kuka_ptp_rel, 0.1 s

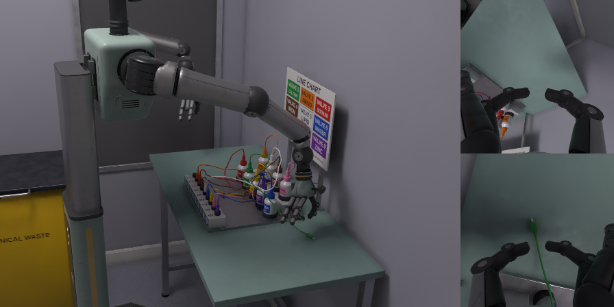R joints 79 21 -127 47 -64 3 -75, 612 -377 68, -4 -32 -95, -95 -29 14, 23, tips 0 -21 129, 23 103 129, 0 20 131, -23 103 129. L joints 88 76 -102 100 -66 2 -22, 491 444 217, 13 -15 -98, 72 70 -1, 22, tips 0 21 129, 23 -102 129, 0 -19 131, -23 -100 131. Torso joints 927. Base. Camera -335 -1719 993, 39 83 -39, 91 -42 3

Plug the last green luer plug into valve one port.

R: PTP_REL {A1 0.07, A2 0.03, A3 0.02, A4 0.19, A5 -0.06, A6 -0.09, A7 0.12}
R: GRIP(22.5)
L: PTP_REL {A1 -0.02, A2 0.06, A3 -0.01, A4 -0.05, A5 0.05, A6 0.05, A7 -0.10}
L: GRIP(22.2)
